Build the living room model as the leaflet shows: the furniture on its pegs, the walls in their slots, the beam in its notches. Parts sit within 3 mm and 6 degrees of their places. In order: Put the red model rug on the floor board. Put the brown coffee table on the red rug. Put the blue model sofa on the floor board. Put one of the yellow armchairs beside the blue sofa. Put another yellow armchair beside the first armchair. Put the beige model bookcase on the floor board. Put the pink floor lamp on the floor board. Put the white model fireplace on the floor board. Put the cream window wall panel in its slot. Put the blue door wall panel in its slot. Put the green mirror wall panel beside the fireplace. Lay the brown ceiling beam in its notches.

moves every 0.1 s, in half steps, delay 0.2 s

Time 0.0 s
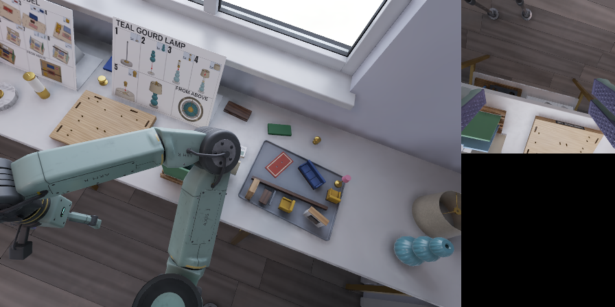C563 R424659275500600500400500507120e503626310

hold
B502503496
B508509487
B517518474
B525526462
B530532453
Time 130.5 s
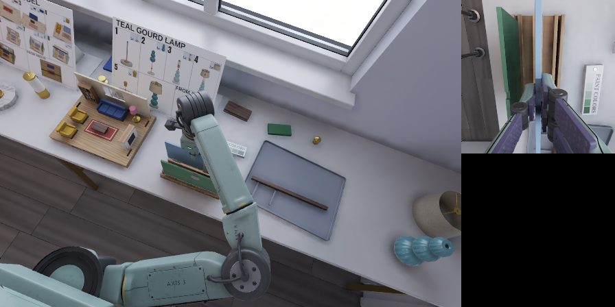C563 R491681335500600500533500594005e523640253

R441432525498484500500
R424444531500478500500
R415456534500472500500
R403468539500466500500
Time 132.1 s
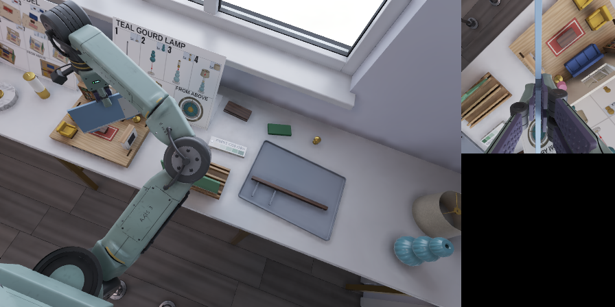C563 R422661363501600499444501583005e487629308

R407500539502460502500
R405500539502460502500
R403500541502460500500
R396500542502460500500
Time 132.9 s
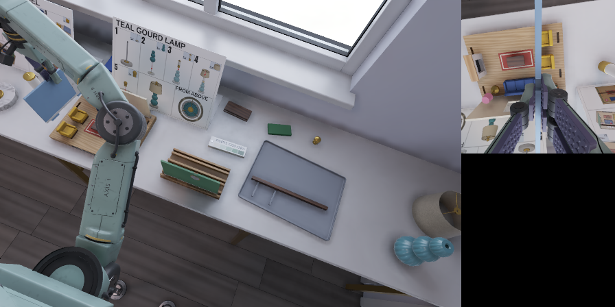C563 R381661380501600499409501540005e445632326

R457552519
R482578512
R495594505502500502500
R504590504
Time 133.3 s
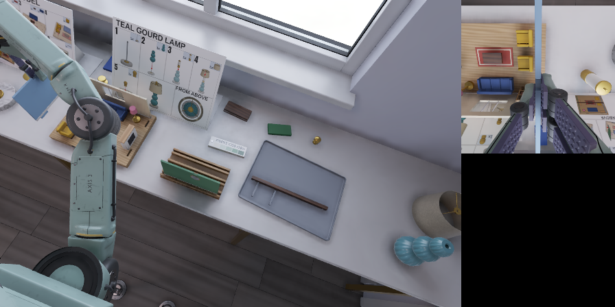C563 R371670384501600500406501534005e436637329

R503572506
R501554506
R502548502
R502534500
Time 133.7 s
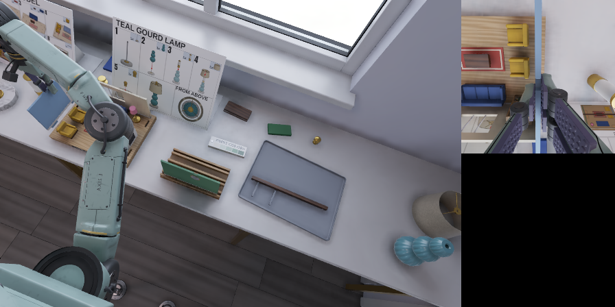C563 R371686385500600500406500533005e441645331

R500518500
hold
hold
hold
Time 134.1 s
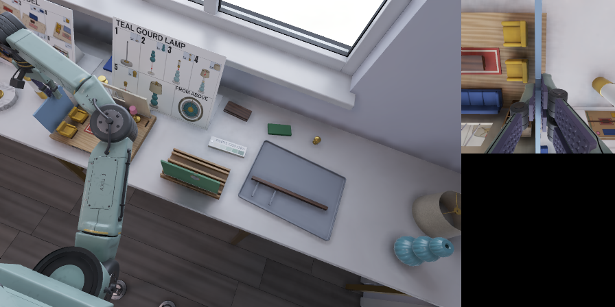C563 R372691385500600500406500533005e442647332

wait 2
R500500502
R500500504
R500504504
R500508502
R500512500
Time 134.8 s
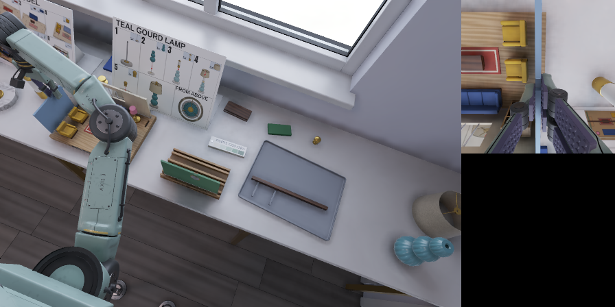C563 R371692386500600500406500533005e442647332

R500512500
R500514500
R500512500
R500508500
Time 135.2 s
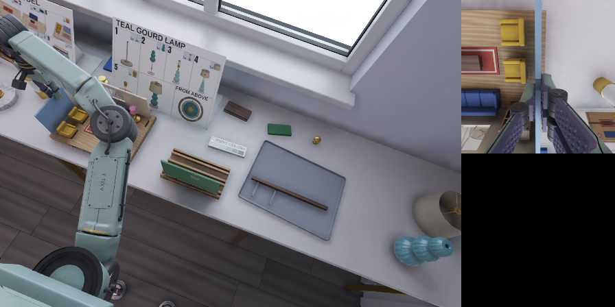C563 R371694386500600500406500533005e442648332

hold
hold
R500504500500500500510
R500504500500500500506
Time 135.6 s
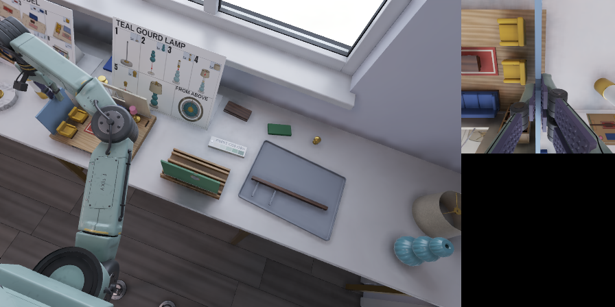C563 R371695386500600500406500533005e442649332

hold
hold
hold
hold
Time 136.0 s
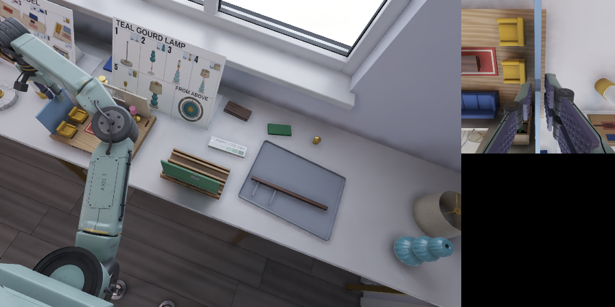C563 R371695386500600500406500533016e442649332

hold
hold
R500480500
R500462500
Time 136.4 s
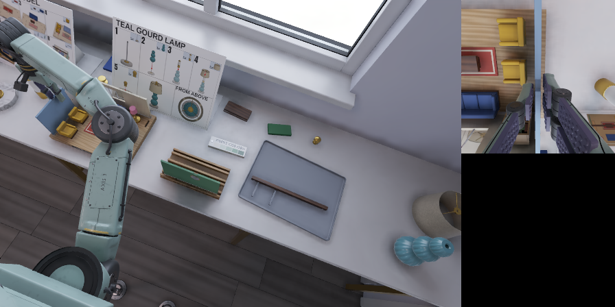C563 R371695386500600500406500533012e442649332

R502450498
R507454495500502500508
R530466485500506500500
R558480471500512500500
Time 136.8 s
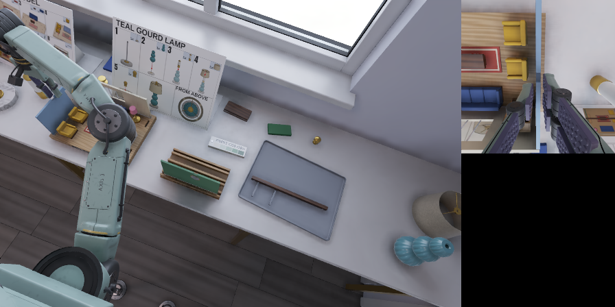C563 R372687386500600500406500534012e442645331

R584490457500520500500
R601494447498530500500
R603496446498536500500
R603496446498538500500e608484454
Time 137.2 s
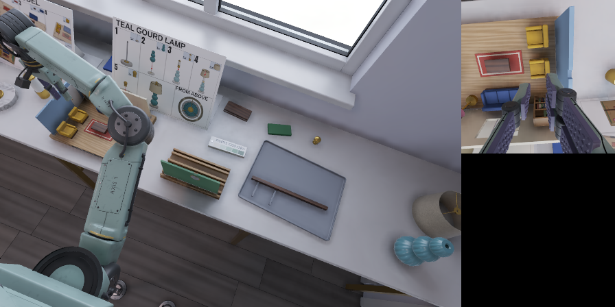C563 R387684378500600501411499546020e460642327

R599498445498540500500
R597500449498540500500
R592500450498542500500
R590500452496542500500
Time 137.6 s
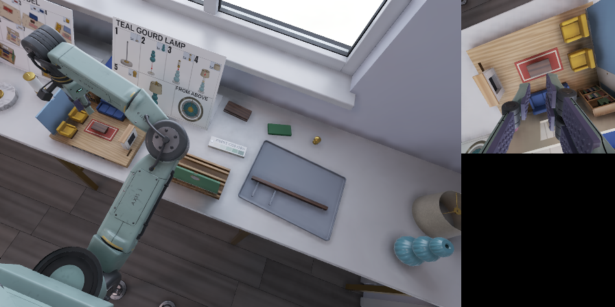C563 R410683365500600501430499571020e482639317

R586500454496540500500
R586500456498540500500
R586500454498542500500
R586500456498542500500
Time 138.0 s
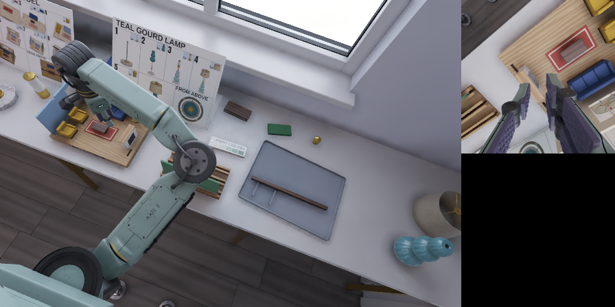C563 R426683357500600501450499587020e498638304

R584500456498540500500
R586500456498540498500
R588500454498540498500
R588500454498540500500
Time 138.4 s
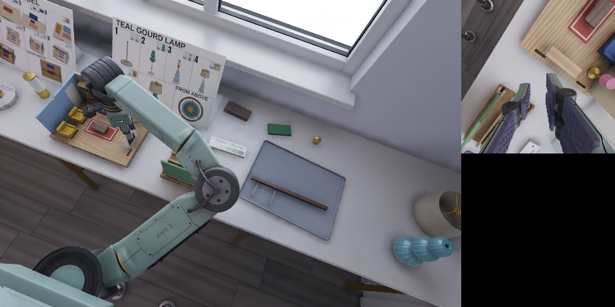C563 R443683348500600501478499597020e510638288

R592500450498540500500
R597500447500540500500
R601500445500540500500
R603502446498538500500
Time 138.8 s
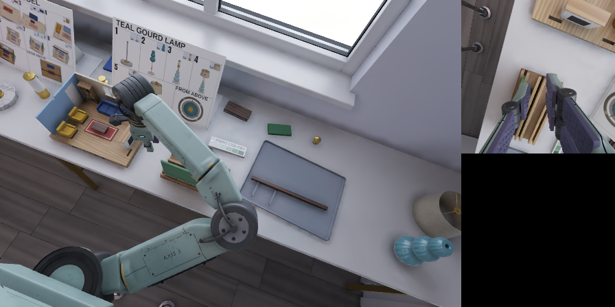C563 R465683336500600501510499600020e519638269

R601504447498532500500
R592506450498528498500
R573510462498518498500
R547514475498508500500
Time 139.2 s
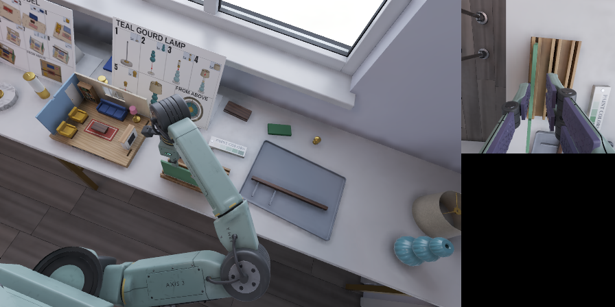C563 R483684326500600500530500595020e524642248

R522512488500502500500
R506504497
hold
hold
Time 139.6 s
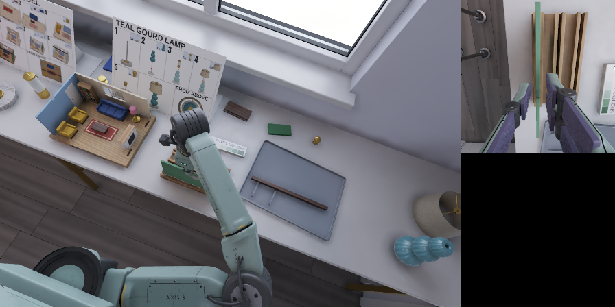C563 R489686323500600500534500594020e524644242

R498512502
R496526502498500498500
R496546502
R498556502
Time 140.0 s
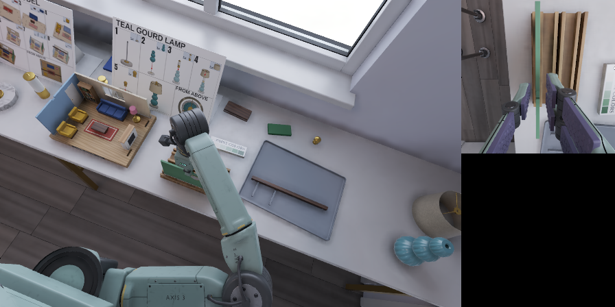C563 R489688323500600500534500594020e524645242

R500544500
R500522500
R500506498
R502502500
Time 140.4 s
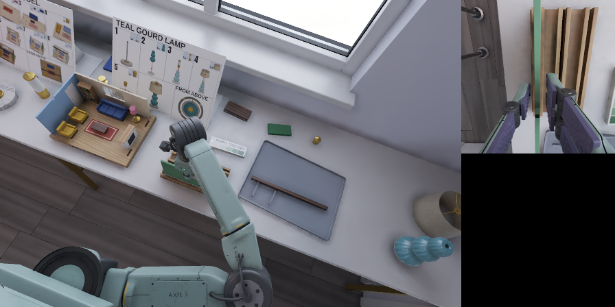C563 R489697323501600499534500594020e525649242

hold
R500500500500500500480
hold
hold
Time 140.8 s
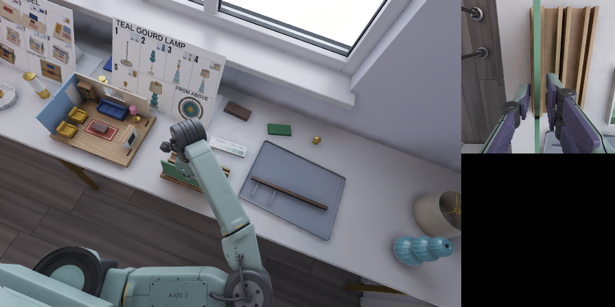C563 R489697323501600500534500594019e525649242

hold
hold
hold
hold
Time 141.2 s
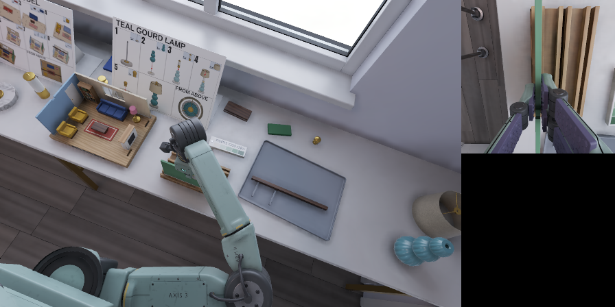C563 R489697323501600500534500594006e525649242

hold
hold
hold
R500482500
R498462502
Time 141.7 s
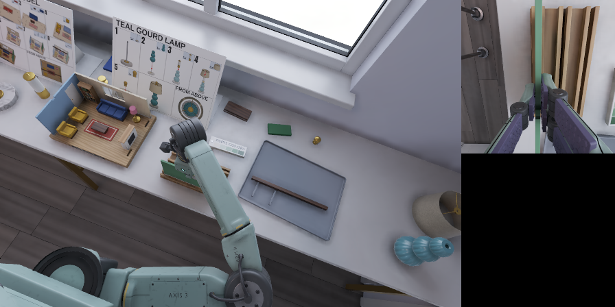C563 R489697323501600500534500594005e525649242

R489448507500504500500e491466511
R478450516500508500500e489460521
R465458526500520500500
R454470535500532502500
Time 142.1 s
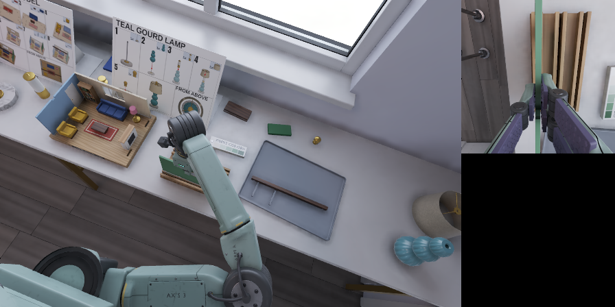C563 R487688325501600500536500593005e524643244

R451482537500538500500
R454488533500538500500
R456492529500538500500
R460494530502538500500e489490541
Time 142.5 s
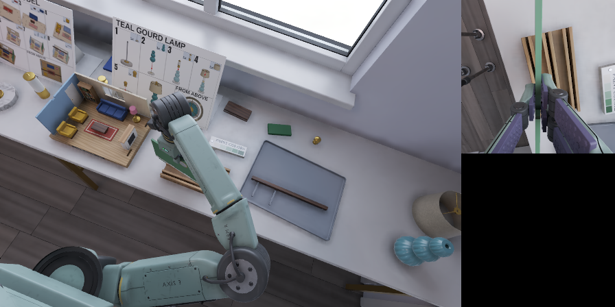C563 R477684332501600499558500581005e520634254

R462496528502538500500e493504545
R463498526500536502500e491500541
R463498526500538500500e491502543
R465498526500538500500e491508545
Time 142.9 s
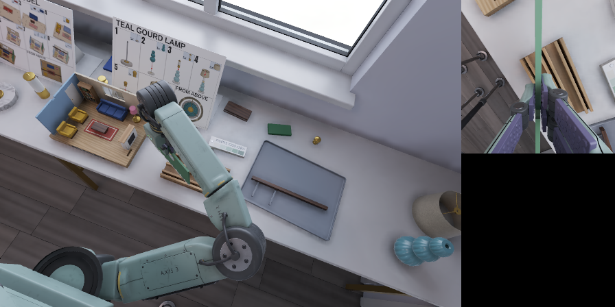C563 R469683338500600499578500563005e518633263

R465498526500538500500e489504543
R465500524500538500500e489504541
R465500526502538500500e489508543
R465500526500538500500e485502541
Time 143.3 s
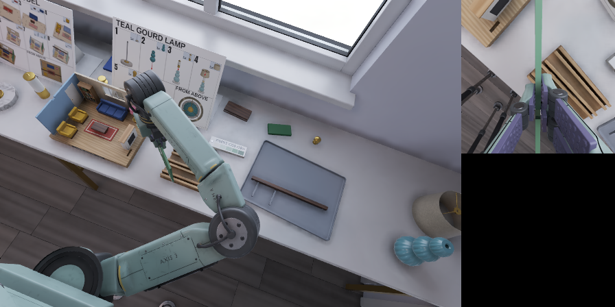C563 R461682343500600499592500539005e516634272

R463500526500538500500e479492538
R463500526500538500500e479496540
R460500528500538500500e480508546
R460500530500538500500e479504544
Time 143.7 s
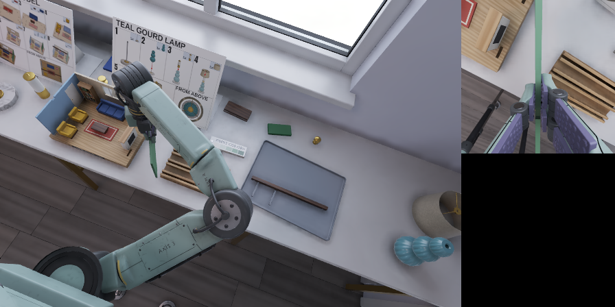C563 R454682348500600499599500513005e512633281

R458502529502538500500e473492539
R456502531502538500500e473502545
R454504533500536500500e472514551
R453506537500532500500e468508551
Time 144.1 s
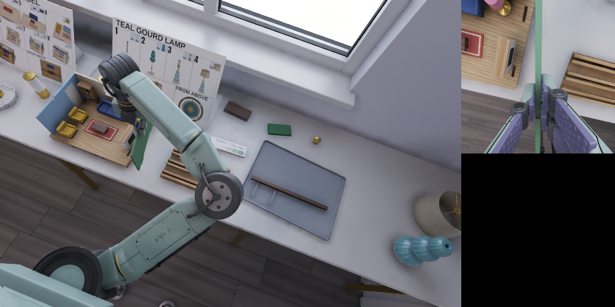C563 R445683354500600499599500485005e507634290

R458508533500522500500e467500542
R466512528502514500500
R482526518
R493534507
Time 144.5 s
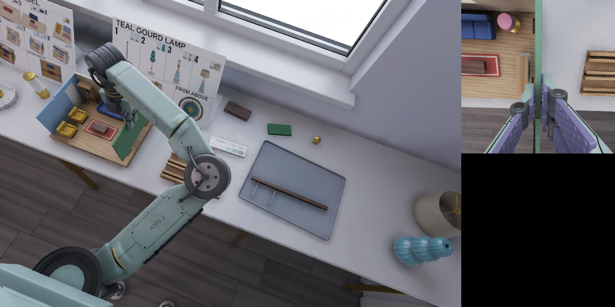C563 R436685361500600499595500468005e500635299

R498530500
R500516498500500500500
hold
hold
